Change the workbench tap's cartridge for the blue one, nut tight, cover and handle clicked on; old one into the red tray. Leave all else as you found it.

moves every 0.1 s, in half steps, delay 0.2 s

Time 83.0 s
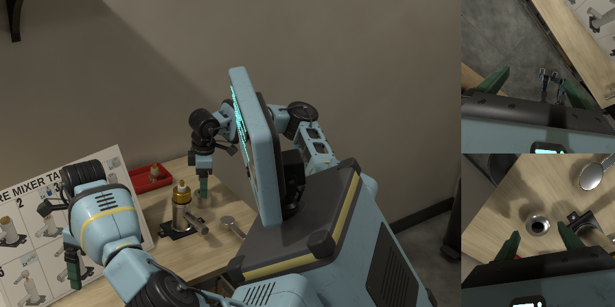C532 R491778649500600500506500400076e561735677 L437730503499600500533500594110e478696441

R500554502
R502558502
R502548500
R500530500
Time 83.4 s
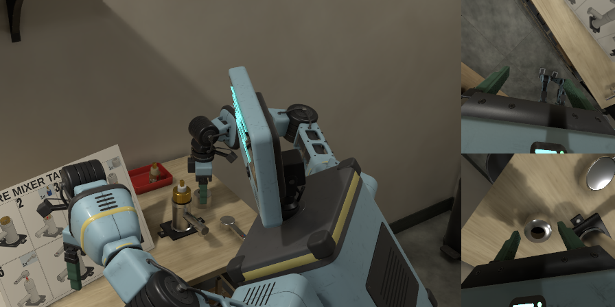C532 R491785649500600500506500400076e561737678 L437730503499600500533501594110e478696441

R500512500500500500460
R500502500500498500460
R500500500500498500460
R500500500500498500460
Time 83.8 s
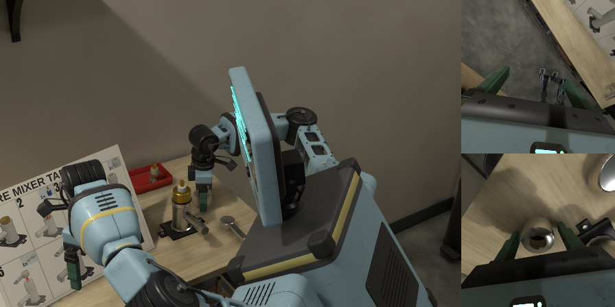C532 R491791649500600500506500400068e561740678 L437730503499600500533501594110e478696441

R500500502500500500490
R500500500500500500490
R500500500500500500490
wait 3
R500472500
R500442500500496500500e498476496
